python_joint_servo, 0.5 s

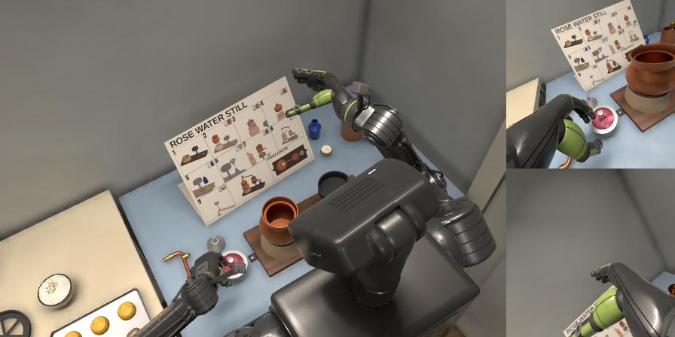R joints 38 27 -9 139 22 -87 101, 494 -158 502, 64 72 -26, 76 -65 8, 96, tips 15 -12 123, 21 106 124, 4 106 125, -13 107 122, -28 104 102. L joints 48 62 -88 129 16 -48 90, 369 143 112, -2 -33 -94, -99 10 -1, 38, tips 15 -21 124, 23 -73 125, 6 -73 125, -10 -40 66, -22 -39 60. Torso joints 467. Base. Camera -158 243 1274, 54 -23 -81, -49 -87 -9
right.servo_j([0.655, 0.463, -0.165, 2.433, 0.378, -1.516, 1.764])
right.gripper.move(0.096)
right.move_thumb(0.015, -0.012, 0.123)
right.move_index(0.021, 0.106, 0.124)
right.move_middle(0.004, 0.106, 0.125)
right.move_ring(-0.013, 0.107, 0.122)
right.move_little(-0.028, 0.104, 0.102)
left.servo_j([0.842, 1.089, -1.541, 2.247, 0.271, -0.845, 1.565])
left.gripper.move(0.038)
left.move_thumb(0.015, -0.021, 0.124)
left.move_index(0.023, -0.073, 0.125)
left.move_middle(0.006, -0.073, 0.125)
left.move_ring(-0.010, -0.040, 0.066)
left.move_little(-0.022, -0.039, 0.060)
torso.move(0.467)
base.move(0.000, 0.000, 0.000)

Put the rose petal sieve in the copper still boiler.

left.servo_j([0.833, 1.016, -1.504, 2.216, 0.255, -0.935, 1.635])
left.move_index(0.024, -0.073, 0.125)
left.move_ring(-0.010, -0.041, 0.065)
left.move_little(-0.021, -0.039, 0.059)
